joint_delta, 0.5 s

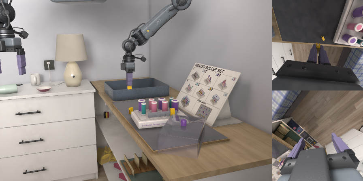R joints 77 10 -98 66 -75 -8 146, 531 -56 332, 0 0 -100, 0 -100 0, 94. L joints -26 66 -74 123 20 -53 2, -13 270 181, 0 0 -100, 91 41 0, 12. Torso joints 713. Base. Camera 1366 611 484, -95 -21 -24, -21 98 -1

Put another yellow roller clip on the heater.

R500500500500500501500500 L590609629477150607770488
